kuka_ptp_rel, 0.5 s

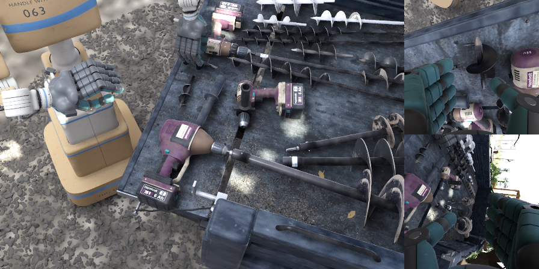R joints 33 4 107 76 -94 -42, 487 66 480, 1 95 -32, -2 32 95, 60, tips 0 -44 180, 43 41 184, 14 41 184, -14 41 184, -43 41 184. L joints -52 73 119 44 -37 -34, 187 526 108, 29 3 -96, -50 86 -12, 68, tips 0 49 180, 43 -45 184, 14 -45 184, -14 -45 184, -43 -45 184. Torso joints 663. Camera 1325 -66 1581, -44 25 -86, 45 89 2

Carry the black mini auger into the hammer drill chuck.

R: PTP_REL {A1 -0.05, A2 0.01, A3 0.13, A4 0.02, A5 -0.01, A6 0.06}
R: GRIP(60.2)
L: PTP_REL {A1 -0.31, A2 10.56, A3 2.34, A4 8.44, A5 2.23, A6 -15.81}
L: GRIP(68.0)
